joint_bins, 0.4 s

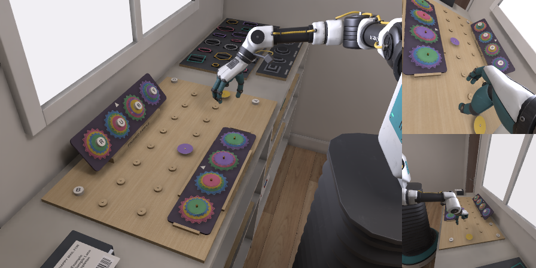R joints -7 74 90 99 -52 -44, 407 -516 85, 1 1 -100, 83 55 1, 61, tips 15 9 124, 24 85 125, 6 85 125, -10 40 66, -22 39 60. Torso joints 382. Base. Camera 378 585 756, 9 -79 -61, -99 -13 2

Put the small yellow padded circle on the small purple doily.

185 91 58 80 108 138 163 128 128 128 128 128 128 128 128 128 128 128 128 128 128 128 128 128 128 128
